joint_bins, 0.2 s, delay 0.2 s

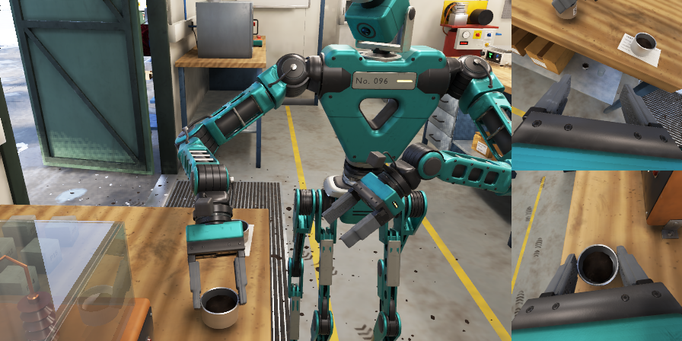R joints 33 53 -29 90 -127 52 8, 601 -364 47, 72 14 -68, 18 -98 0, 63. L joints 54 16 -70 104 -125 52 4, 419 -144 78, 21 -77 -61, -96 -27 0, 80. Torso joints 218. Camera 1135 -299 509, -92 -2 -40, -2 100 1

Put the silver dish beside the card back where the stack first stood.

128 127 127 125 128 127 127 143 128 128 128 128 128 128 128 216 128
